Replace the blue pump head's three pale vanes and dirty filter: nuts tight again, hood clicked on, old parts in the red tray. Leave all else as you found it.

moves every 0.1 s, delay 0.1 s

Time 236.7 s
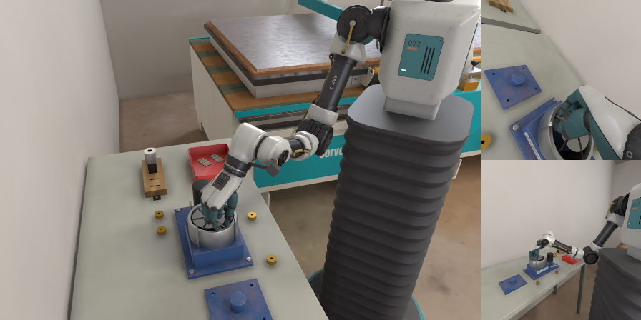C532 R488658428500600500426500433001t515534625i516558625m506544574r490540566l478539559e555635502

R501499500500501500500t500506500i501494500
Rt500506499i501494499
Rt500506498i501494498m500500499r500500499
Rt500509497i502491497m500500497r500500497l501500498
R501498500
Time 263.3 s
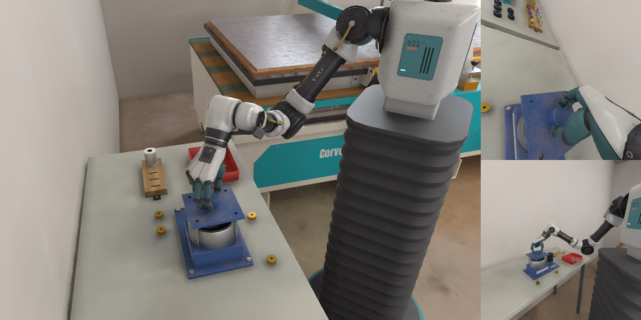C532 R482645437500600500455500411031t515523624i525569626m506570625r490543556l478542551e536628518

hold
R502498500500501500500
R502499500499502501500
R502501500499502501500
R502502501
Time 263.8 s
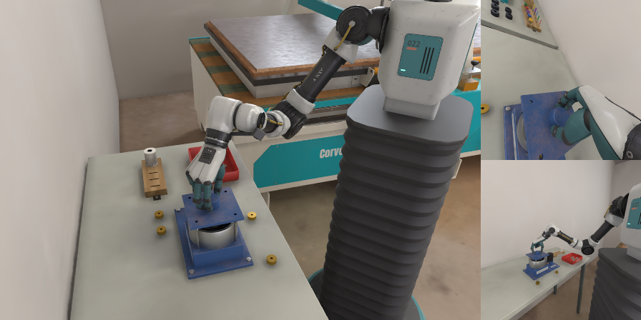C532 R482646437499600499454499411031t515523624i525569626m506570625r490543556l478542551e536629518

R501503501
R501503500
R502503500
R502504500
R502505500t505533488i496481494
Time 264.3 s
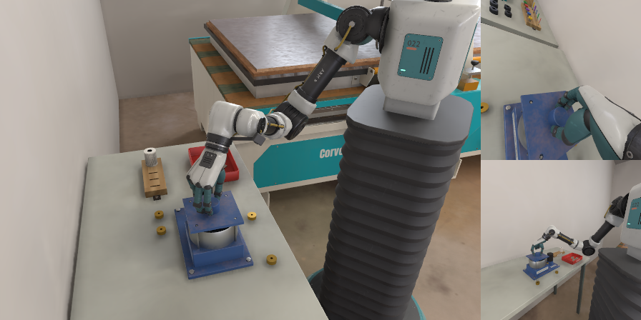C532 R482649437499600499453499412031t515523624i525569626m506570625r490543556l478542551e538630518

R502504500
R502501500
hold
hold
hold
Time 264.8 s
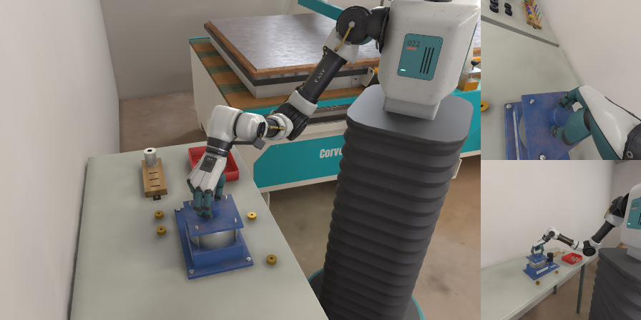C532 R482652437499600499453499412031t515523624i523570626m506569625r490543556l478542551e539630518

R501498500t502518496i499490498m500492498
R501498500500501500500t501500500i500499500m500499500
Rt500498500i500502500m500502500
Rt500496500i500504500m500504500
Rt500492499i500509499m500509499r500499502l500499501
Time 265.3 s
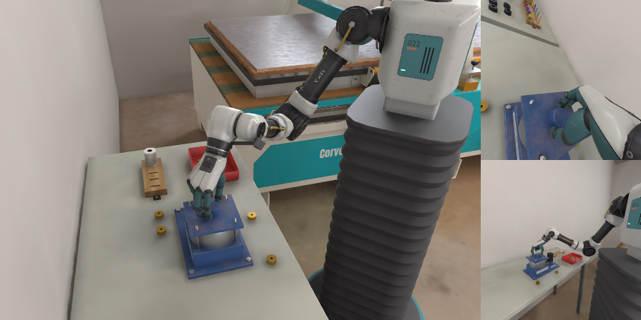C532 R482652437499600499453499412036t515520625i523571626m506571626r490543556l478542551e539630518

Ri500507500r500497503l501497503
Rt500497500i500504500m500504500r500499505l501498505
Rr500499504
Rl500500502
Rt500501500r500500502l500500503
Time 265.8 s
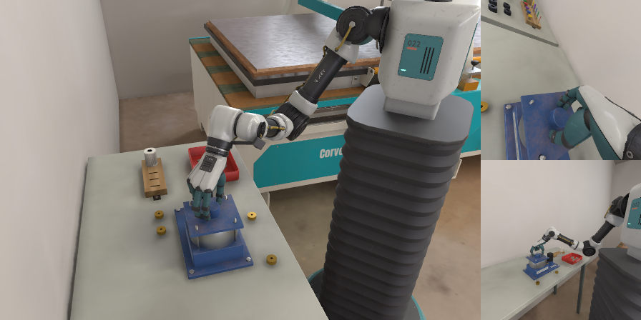C532 R482651437499600499452499412050t515514624i523579626m506579625r490541561l479539555e539630518

R502495500r500500502
R502488500r500500502l500500503
R501483500r500500502
R501482500r500500502
R505484504500498500500r500500502l501500501
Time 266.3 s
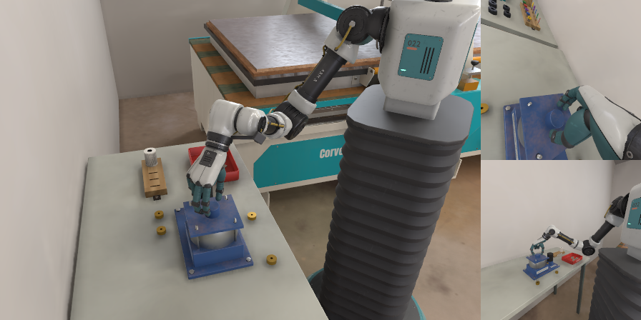C532 R482647437499600499452499412049t515515624i523579626m506579625r490541564l478539559e538629518

R510486511500495500500
R518490521500491500500
R527494531500488500500
R533502537500485500500t500505500i500495500m501495500
R535514538501483500500
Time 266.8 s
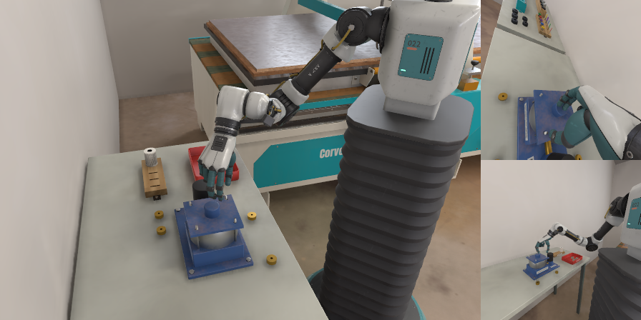C532 R492643450499600499469499405047t515516624i523578626m506578625r490541566l479539560e531622542

R535526537501481499500t500505500i500494500m500495500
R532538533500480498500t500504500i500495500m500495500
R526546526500481499500t500504500
R518550517500482499500t501505499i500496499m500497499
R511546510500484499500t500501500i500499500m500499500
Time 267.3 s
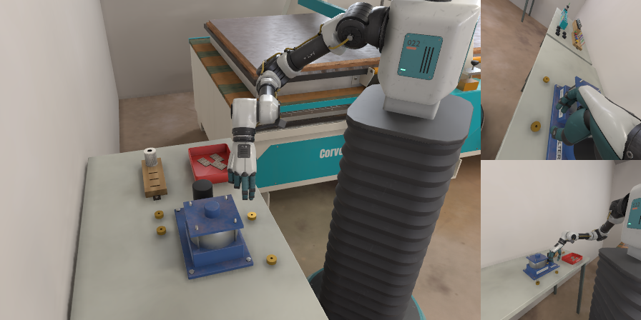C532 R506661466499600500500500400033t515522624i523570626m506570625r490541566l479539560e529608565

R505533504500489500500
R502520501501493500500m500501500
R501509500
R501502499500499500500
hold
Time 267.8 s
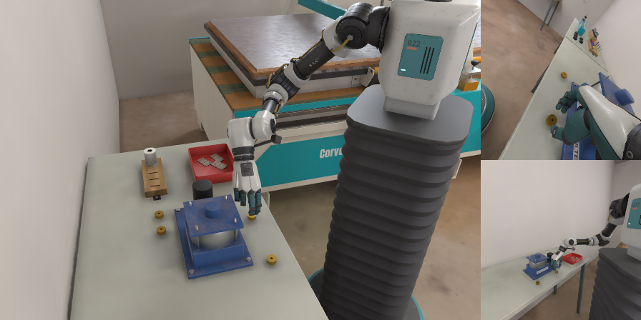C532 R508675468500600500516500401032t515523624i523570626m506570625r490541566l479539560e537617562

R501499499
hold
Rt500501500
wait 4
R500499499
hold
hold
R500508498
R500516498
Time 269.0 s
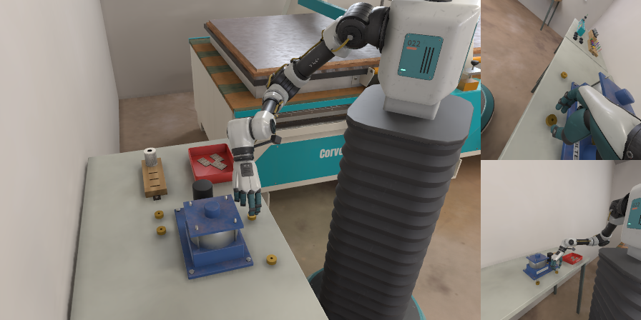C532 R508675468500600500516500401032t515524624i523570626m506571625r490541566l479539560e537617562

R500517499
R500513499t500506500i500494499m500495500
R501509499t500510500m500489500
Rt500505500i500494500
R501500499t500498500i500501500m500495500
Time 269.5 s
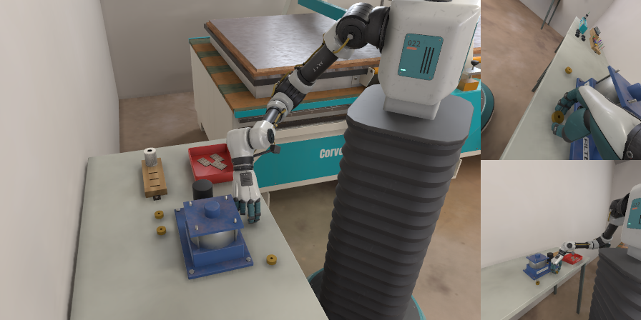C532 R508683467500600500516500401021t515529625i523565625m507564625r490541566l479539560e542623558

Rt501507498i500498499m500499499
Rt502522493i499492497m499494496r500500498l500500498
Rt503532487i498486496m499489494r500500497
R500498499t503532487i498484495m499486494l501500497
R501494499i498483494m500486494r500500497
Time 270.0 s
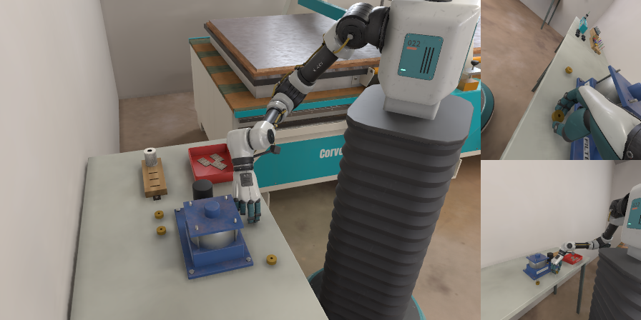C532 R508683468500600500516500401017t515532623i523565625m506562624r490541564l479539558e543623558

R501487499500499500500r500500497l501501497
R501474499500492500500
R500460499500484500500t504530487r500500497l500500498
R497448497500477500500l500500498
R494443493500473500500
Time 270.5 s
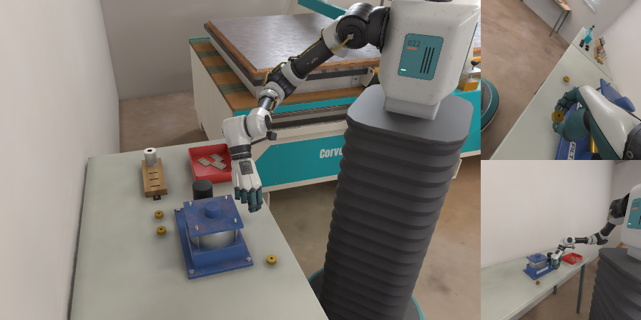C532 R507667467500600500536500407016t515532624i524565625m507562625r490541559l479540554e529611561

R486447486501473500500r500501498l500501498
R478455479501475500500
R472468474500477499500
R471481472500479499500t505530487r499501499l500501499
R476493475500483499500
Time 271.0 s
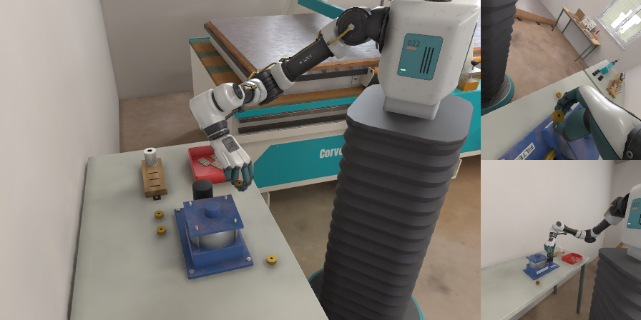C532 R496648458500600500570500429016t515532624i524565625m507562625r490541557l479541552e520611542

R483500482500487500500
R492501491
R499499498500498501500
hold
R501498501
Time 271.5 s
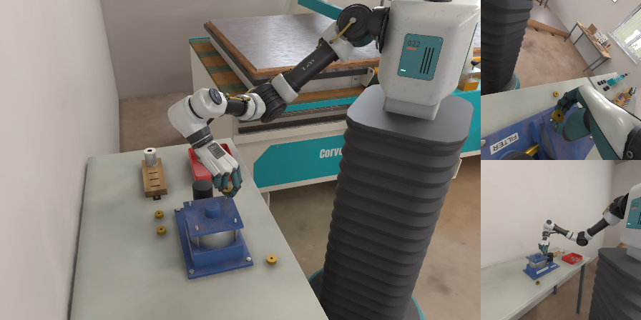C532 R490648452500600500581499441016t515532624i524565625m507562625r490542557l478542551e521615520

hold
hold
R500500499501500499500
R499501499501500498500
R499503499
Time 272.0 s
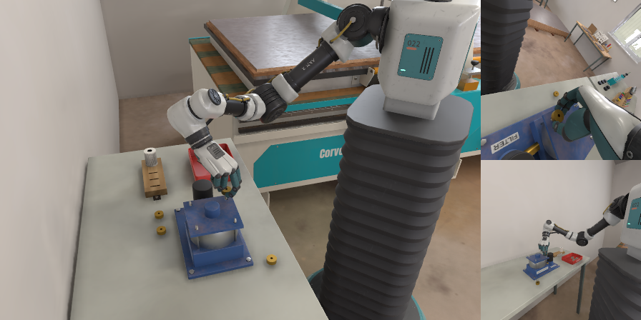C532 R489648452501600500581499441016t515532624i524565625m507562625r490542557l478542551e521615519

R500504500
R501505500
R502505501
R502504500
hold
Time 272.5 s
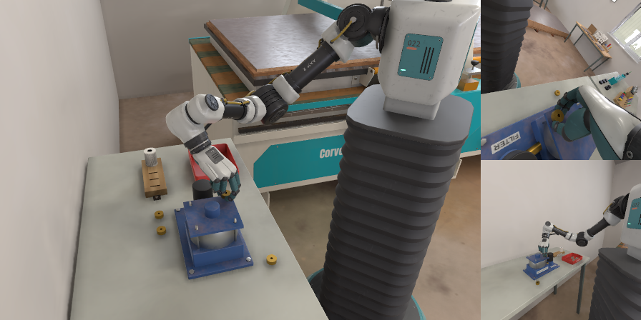C532 R489651452502600501581499441016t516532624i524565625m507562625r490542557l478542551e522616517

hold
R503498500500505501500
R504497501500512502500
R504498501500529502500
R504498501500545501500
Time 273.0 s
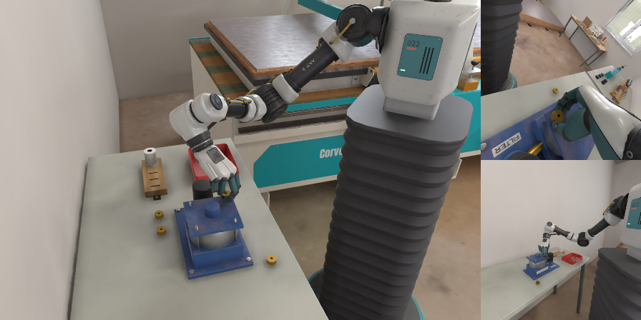C532 R489651452500600501572500431016t515532624i524564625m507562624r490542557l478542551e522616521

R504498501499551501500
R504498500499549500500
R503498499499547500500
R503498498499547500500t507531487i497484494r500501499
R503498498500548500500
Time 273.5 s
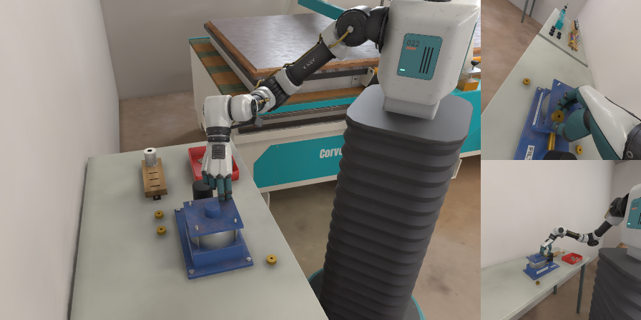C532 R489651452500600500492500400016t514532624i524564625m507562625r490542557l478542551e527618544

R503498498500549500500
R503498497500550501500
R502498497500551501500
R502498497500552500500
R501498497500554500500
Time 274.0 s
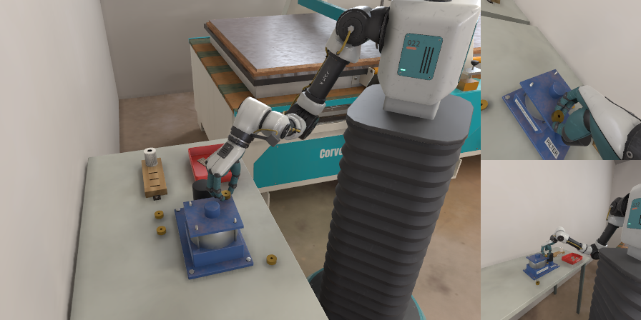C532 R490651453500600500416500446016t514531624i524564625m507562625r490543556l478542551e549635529

R501498497500555500500
R501498497500555501500
R500498497501550501500t505523491i498488496m499491496
R500498497501528501500t502507498i499497499m500497499
R500498498500504500500t500499500i500501500m500501500
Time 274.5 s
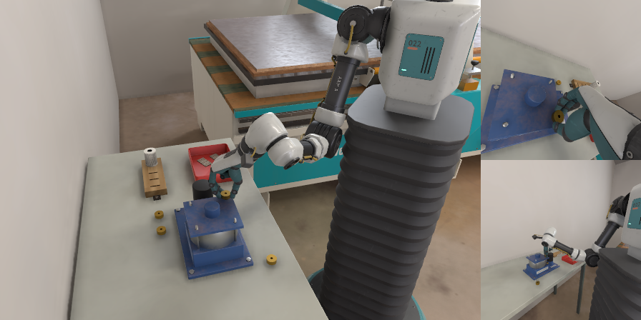C532 R490651452500600500407500536017t514531624i524564625m507562625r490543556l478542551e562636499

R500498498499477500500t501497500i500504500m500503500
R500498498500456500500t501494500i500505500m500505500r500500501
R501498500500447500500t502495500i500506500m500505500r500499502l500499504
R501498500499445500500i500501501m500504500r500498506l500499503
R501498500499446500500t501499500m500502500r500499504l501498506
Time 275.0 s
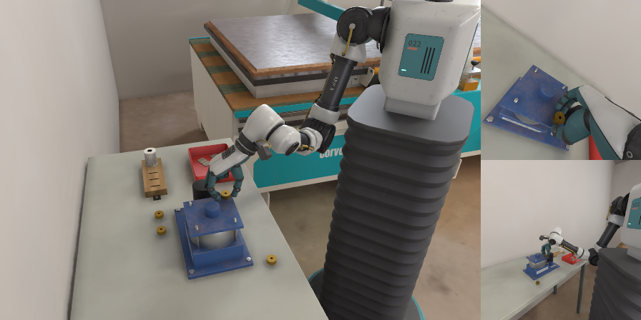C532 R490651452501600501403501475030t515524624i524570625m507568625r490542558l478541553e559638511

R502498500499449500500t500501500l501499504
R502498500499449500500m500499500r500498503l500500503
R502498500500449500500r500498503l500500502
R502498500500450499500r500499503
R501498499499451499500
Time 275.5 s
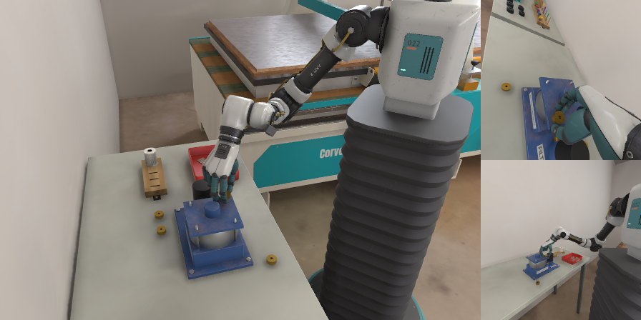C532 R490651452499600501466501406029t515525624i524568626m507569625r490539564l478540559e536626541

R500498499499452499500r500501502
R500498499500452499500
R500498499500451499500t500504500i499494500m500496500l501500501
R500498499499448500500
R501497499499451500500t500504500i500494500m500496500
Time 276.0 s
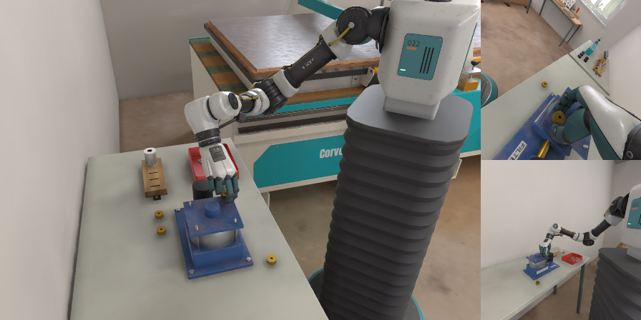C532 R490651452500600500554500416024t515527624i524565626m507566625r490540566l479539560e523617534

R502497499500469500500t500501500i500499499m500496500
R502498500501494500500i500497499m499500500
R501499501501524500500t500515496i499492498m499495498r500500498l500500498
R500499502500545500500t501528490i498487496m499490495r500500497
R501498502500552500500t503534486i497483494m499487494r500500497l500500497
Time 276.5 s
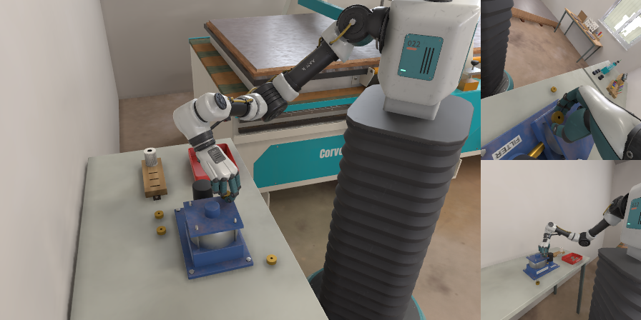C532 R490651452500600501563500423019t515529624i524562626m506562624r490540565l479539559e522617525

R502498500500550501500r500500497
R502498499500549501500t506531487i496481493m500486494r500500497l501501498
R501498498500548501500r500500497l501501498
R501498498500548501500t507531487r500500497l501501498
R501498499500550501500l500500498
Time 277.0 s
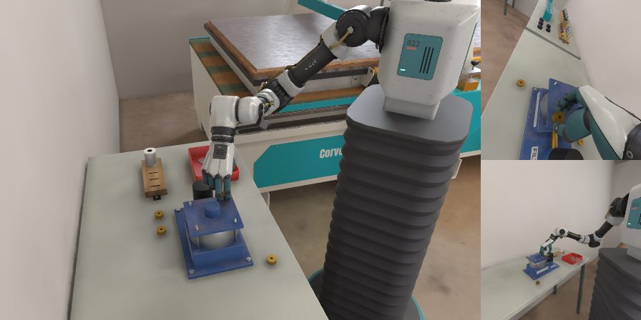C532 R490651452500600500477500403017t513530624i524562625m506562624r490540561l479540555e529620544

R501498499500551501500t507531487i497483494m500487494r500501497l500500498
R500498499500552500500t507529488l500500498
R500498499501552500500i497483494m500488495l500501498
R501499499502554500500t506528489i497484494r500501498
R501499499502555500500m500489495l500501499
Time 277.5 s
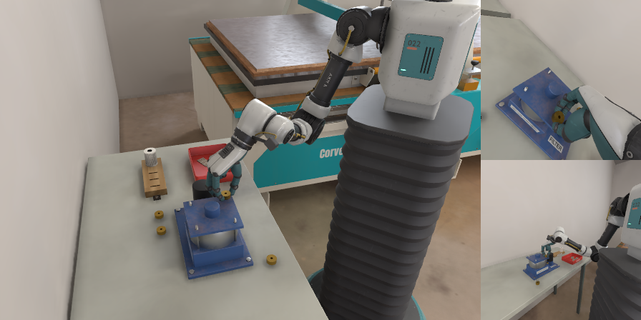C532 R490651452501600499407500463017t515530624i524562626m506561624r490541557l478541552e553637523

R501499499501556500500t505527489i497485494m500490495r499501499
R501498499501551500500t504519494i498489497m500493497
R501498498502529500500t501506498i500497499m500498499r500500501
R501498499502504500500t500499500i500501500m500501500
R501498499501477500500t501497500i500504500m500503500r501500500
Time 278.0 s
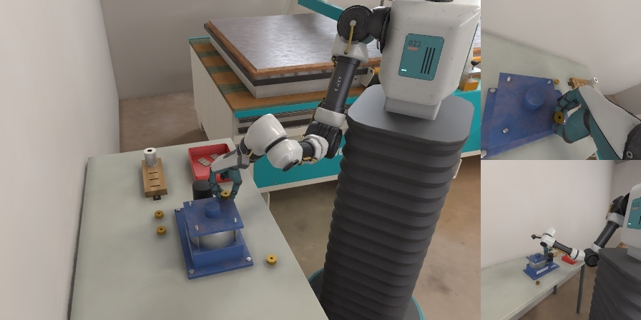C532 R490651452500600500407500538019t513529624i524562626m506562625r490542557l478542551e561636498

R502498499500456500500t501496500i500507500m500505500r500499500l500499501
R502499500500446500500t502496500i500506500m500507500r500499502l500498503
R502499501500445500500t501498500m500504501r500499506l500499504
R502498500500447500500t501500500i499501500m500501501l500499503
R502498500500448500500t500501500
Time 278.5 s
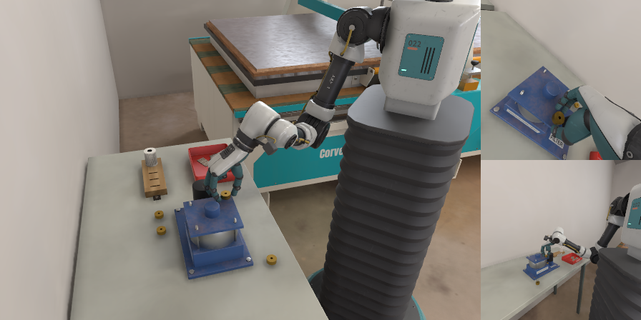C532 R490651452500600500410500456031t515524624i524569626m506570625r491540561l478540555e556638518

R502499499500449500500r500500502l500500502
R502499499500449499500i500499500r499500502
R501499500500450499500
R500498500500451500500r500500502l501500502
R500498500500452500500r500500502
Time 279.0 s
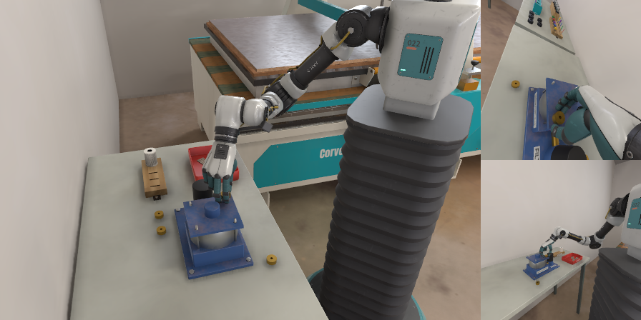C532 R490651452500600501484500401029t515525624i524569626m506569626r490540564l478540557e532622543

R500498499500452499500
R500498499500451499500t500504500i500494500m500495500l500499501
R500498499500447499500
R501498500500450500500t500504500i500493499m500494499
R502498499500470500500t500501500i500499499m500495499
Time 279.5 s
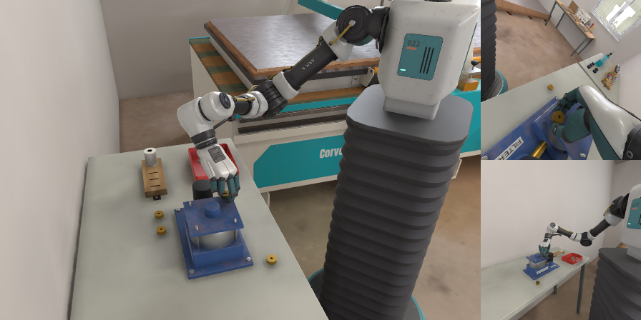C532 R490651452500600500569500428022t515527624i524564626m506564626r490540566l478539559e522617528

R502498500500489499500t500513497i499493498m500494498r500500499l501500499
Rt502525491i498488496m500491495r500500497l501500497
Rm500492496
R502498501501506501500t503526491i498487496m500491496r500500497l501500497
R502498500501526501500t504528489i498485495m499489495r500500497
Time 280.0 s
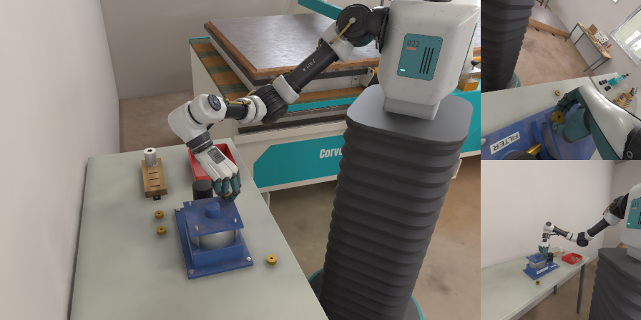C532 R490651452500600500579500439017t514529624i524562625m506561624r490540563l479539556e522617520

R502498501501545500500t505531487i498484494m499487494l501501498
R502498501500551500500r500500497l500500498
R502498501499550500500i497484494l500500498
R502498500499549501500r500501497l500500498
R503498499500549501500
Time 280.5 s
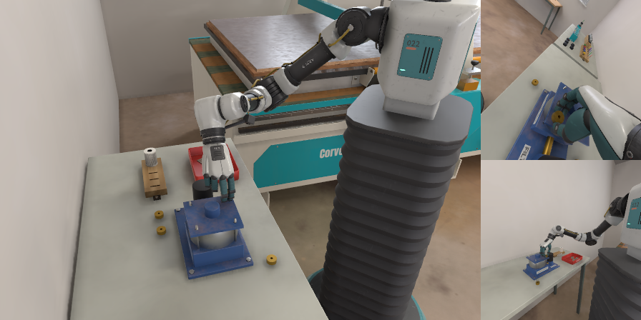C532 R489651452500600500513500401016t513530624i524562625m506561624r490540559l479539553e524616541

R503498499500549500500
R502498499500550500500t507531487r500501498l500501499
R502498499500551501500
R502498499501552501500
R502498498501552500500t507530487r499501499l500501499
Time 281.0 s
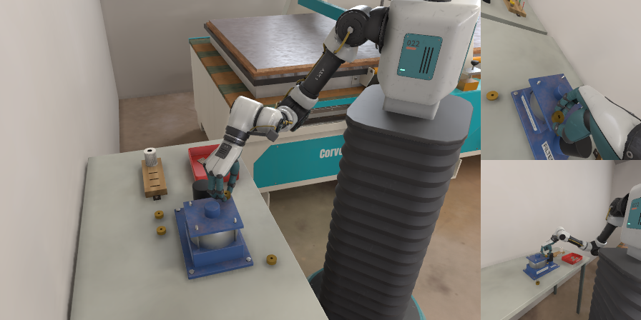C532 R490651452500600499428500430017t514530624i524562625m506561624r490542557l479541551e543632536

R502498498501554500500
R501498498501556500500
R501498498501556500500
R501498498501551500500t505522492i498488496m500491496
R501498498501529501500t501507498i499497499m500497499
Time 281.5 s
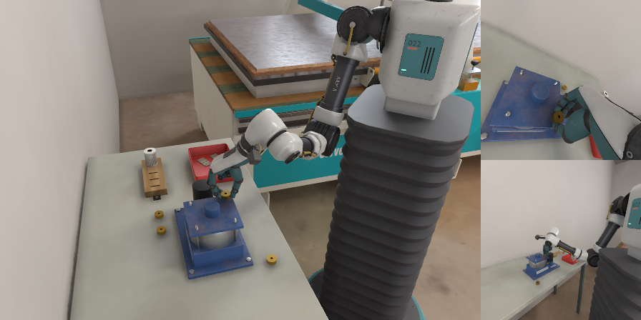C532 R490651452500600499403501523017t514530624i524562625m506561624r490542556l478542551e561638504

R501498498501504500500t500499500i500501500m500501500
R501498498501477500500t500497500i500504500m500503500
R501498498500456500500t501496500i500506500m500505500r500500501l500500501
R502498500500447500500m500506500r501498503
R502498500500445500500t501498500m500506500r500498506l501498505
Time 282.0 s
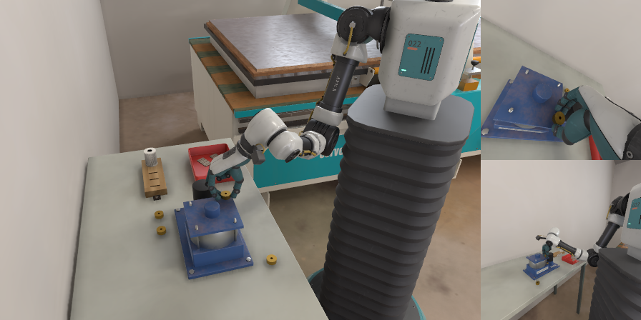C532 R490651452500600500401500485028t514525624i524568625m506567625r490542557l478542551e559639511

R501498500500446500500t501500501m500503501r500499504l501497505
R501498500500448500500m500500501r500500503l501499505
R502499500500449500500r500500502l500500504
R502499500500449499500r500500502
R502499500500451499500r500500502
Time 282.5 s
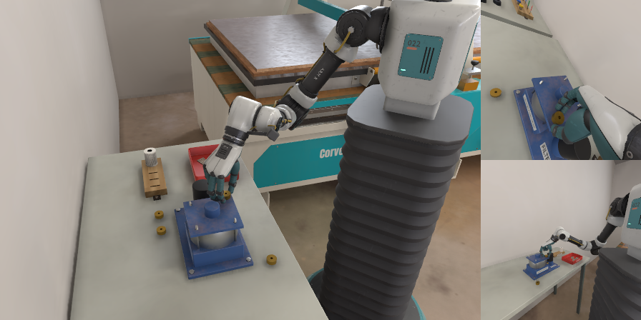C532 R490651452499600501449500414029t515525625i524569625m506569626r490540563l478539558e542631536

R501498499500452499500r500500502
R500498499500452499500r500500502l501500501
R499498499499451499500r500500502
R499498499499450499500t500506500i500495500m500495500
R500498499500448500500
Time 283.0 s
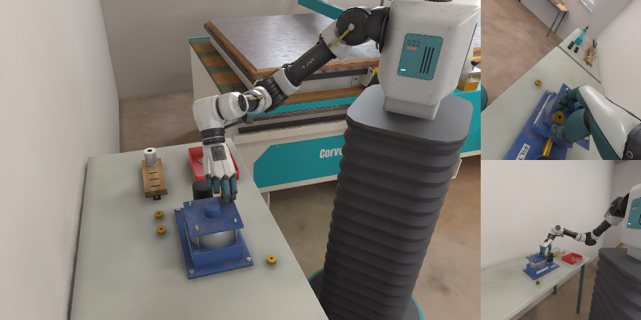C532 R490651452500600500537500407029t515525625i524569625m506569626r490540566l479539560e524617539

R501498499500451500500t500506500i500495500m500494500
R502498499500470499500t500502500i499499500m500499500
R502498500501494499500t501515495i499493498m500494497r500500499l500500499
R501499501501524500500t501528489i498488496m500489494r500500497l500500497
R501499501501545501500t502535484i498484494m499486493
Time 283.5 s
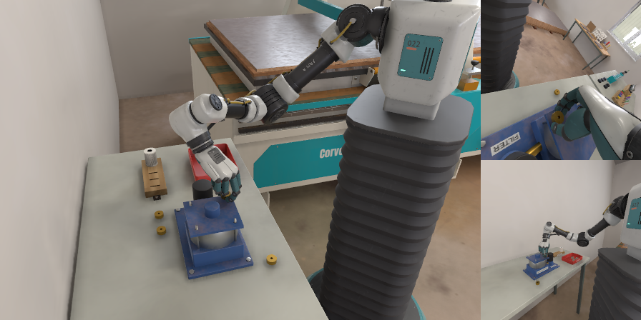C532 R490651452500600500576500435019t516529625i524564625m506562625r490540565l479539559e522617520

R502498501500552500500t503533485r500500497l501500497
R502498500499550500500t505533486i497483494m499486494r500500497l501501498
R502498499500549500500l501501498
R502498498500549501500r500500497l500500498
R502498498500549501500
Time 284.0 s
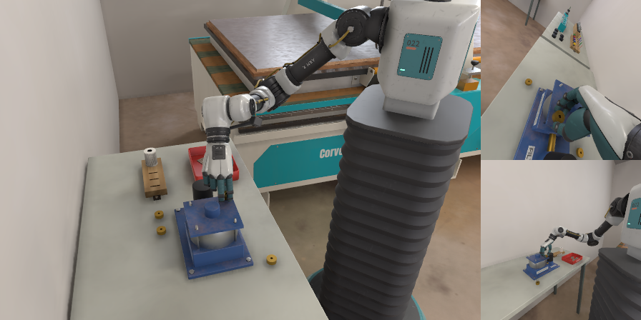C532 R490652452501600500495500400016t513531624i525563625m505562624r490540561l479540555e526617543

R501498498500550501500t506532487i497485495m501487495r500501497l500500498
R501498498500552500500t506530488i497486495m501488495l500501498
R501498498501552500500t506528488i497487495r500501498l500501498
R501498498501552500500t506526490i496487496m499489495
R501498498501554500500t506525491i497488496m499490496r499501499l500501499
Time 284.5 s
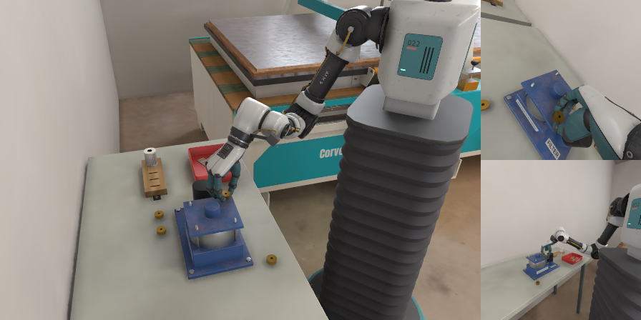C532 R490651452501600499417500445017t513531624i525563625m506562625r490541557l479541552e548635530

R501498499501556500500l500501499
R501498499502556500500r500501499
R501498498502551500500t504518494i498491497m500493497
R501498498502530500500t501505499i499498500m500498500
R501498499501505500500t500499500i500502500m500501500r500499501l500500501
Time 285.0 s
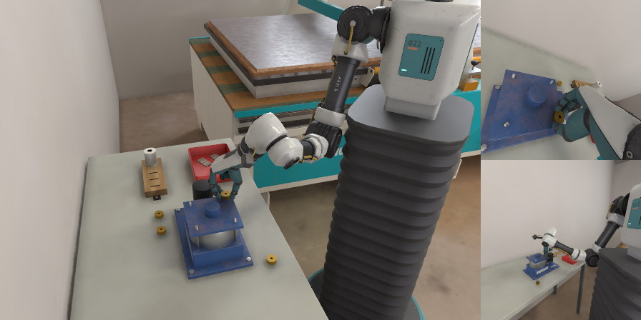C532 R490652452500600499406500535017t513530624i524563625m505562625r490542556l478542551e562637500

R501498499500477500500t500497500i500504500m500503500
R501498500500456500500t501495500i500505500m500506500l500499501
R501498500501447500500t502495500m501507500r500498503l501498502
R501498500501445500500m501504500r500499506l500499502
R502499500500447500500t501500500m501501500l501499506
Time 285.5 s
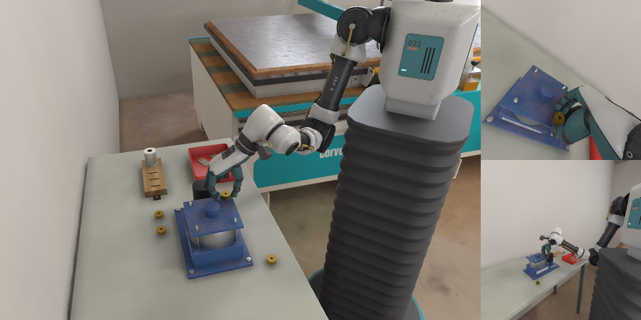C532 R489651452500600500406500465031t515523625i524569626m506570625r490540560l478540553e556638518

R502499500500449500500i499500500r500500503
R502499500500449500500r500500502
R502498500500449499500r500500502l500500502
R501499500500450499500r500500502
R500499500500451499500r500500502l500499501
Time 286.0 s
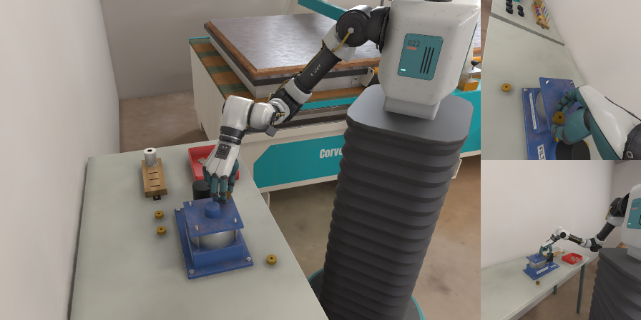C532 R490651452500600501466501406030t515524625i523569626m506569625r490540564l479540559e537627541

R500498500500452499500
R500498499499451500500
R499498499499450500500t500506500i500494500m500496501
R500498499500448499500
R501498500500451499500t500506500i500494500m500495500
